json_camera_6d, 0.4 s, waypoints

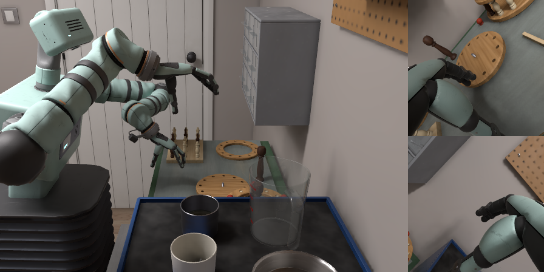R -21 -81 875, 42 80 43, 89 -46 -1, 81, tips 13 -10 103, 18 89 104, 3 90 105. L -123 97 1313, 0 92 39, -100 0 0, 81, tips 13 10 103, 18 -89 104, 3 -90 105. Base. Camera 710, 0 -92 -39
{"right": {"position": [-0.021, -0.081, 0.875], "rotation": [-0.186, -0.385, 0.904, 0.886, -0.463, -0.015], "gripper": 0.081, "thumb": [0.013, -0.010, 0.103], "index": [0.018, 0.089, 0.104], "middle": [0.003, 0.090, 0.105]}, "left": {"position": [-0.123, 0.097, 1.313], "rotation": [-0.005, 0.390, -0.921, -1.000, -0.005, 0.004], "gripper": 0.081, "thumb": [0.013, 0.010, 0.103], "index": [0.018, -0.089, 0.104], "middle": [0.003, -0.090, 0.105]}, "base": [0.000, 0.000, 0.000]}

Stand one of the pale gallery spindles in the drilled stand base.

{"right": {"position": [-0.023, -0.082, 0.875], "rotation": [-0.185, -0.384, 0.904, 0.886, -0.464, -0.016], "gripper": 0.081, "thumb": [0.013, -0.010, 0.103], "index": [0.018, 0.089, 0.104], "middle": [0.003, 0.090, 0.105]}, "left": {"position": [-0.124, 0.096, 1.313], "rotation": [-0.005, 0.391, -0.920, -1.000, -0.005, 0.004], "gripper": 0.081, "thumb": [0.013, 0.010, 0.103], "index": [0.018, -0.089, 0.104], "middle": [0.003, -0.090, 0.105]}, "base": [0.041, -0.002, 0.000]}
